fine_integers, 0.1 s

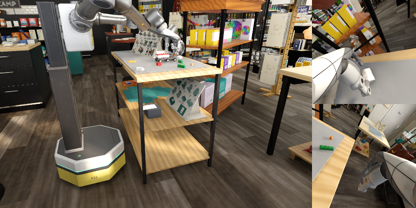R 561 -427 990, -1 1 -100, 97 -26 -1, 4, tips 17 36 122, 18 65 124, 7 47 80, -10 43 71. L 869 116 895, 0 0 -100, -84 -54 0, 32, tips 14 -17 124, 16 -84 126, 7 -47 80, -11 -43 72. Base. Camera 85 -1538 1167, 29 88 -38, 95 -32 -2
56122,-42707,98954,-24820,-19104,-9,359,1733,3631,12207,1845,6525,12354,719,4695,7972,-1041,4312,7099,86860,11551,89536,-27542,15080,35,3217,1404,-1715,12394,1617,-8426,12560,693,-4678,8012,-1075,-4323,7163,0,0,0

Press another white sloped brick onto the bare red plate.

56137,-42692,98946,-24822,-19103,-3,378,1689,3621,12221,1826,6498,12320,713,4715,7985,-1041,4330,7031,86922,11651,88267,-27491,15160,37,3224,1402,-1812,12294,1616,-8374,12462,700,-4671,8013,-1078,-4326,7112,-2,19,0
